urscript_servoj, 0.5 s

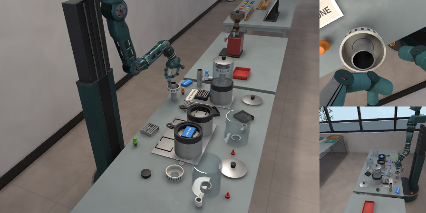R joints -67 6 103 -20 -82 -148, 248 319 165, -8 -9 -99, -83 -54 11, 61, tips 0 19 125, 42 24 153, -42 24 153. Torso joints 811. Base. Camera 880 -1210 1008, -37 76 -54, 91 40 -5
servoj([-1.1745, 0.1004, 1.8061, -0.3460, -1.4314, -2.5908])
rq_move(150)
set_thumb([0.000, 0.019, 0.125])
set_index([0.042, 0.024, 0.153])
set_middle([-0.042, 0.024, 0.153])
set_torso([0.811])
set_base([0.000, 0.000, 0.0000])

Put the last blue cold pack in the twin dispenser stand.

servoj([-1.1845, 0.0975, 1.8111, -0.3537, -1.4355, -2.5806])
rq_move(151)
set_thumb([0.000, 0.018, 0.128])
set_base([-0.014, 0.000, 0.0429])
